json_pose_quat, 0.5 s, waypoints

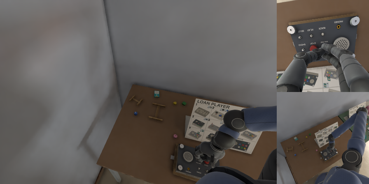R 278 -438 96, 0 1 -100, 65 76 1, 0, tips 0 -3 174, 15 5 176, -15 5 175. Base. Camera 129 -28 922, 66 -15 -74, -23 -97 -1
{"arm": {"position": [0.278, -0.438, 0.096], "rotation": [0.000, 0.344, 0.939, 0.003], "gripper": 0.000, "thumb": [0.000, -0.003, 0.174], "index": [0.015, 0.005, 0.176], "middle": [-0.015, 0.005, 0.175]}, "base": [0.000, 0.000, 0.000]}

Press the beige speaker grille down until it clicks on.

{"arm": {"position": [0.310, -0.380, 0.093], "rotation": [0.000, 0.343, 0.939, 0.002], "thumb": [0.000, -0.006, 0.175], "index": [0.015, 0.007, 0.177], "middle": [-0.015, 0.009, 0.177]}}
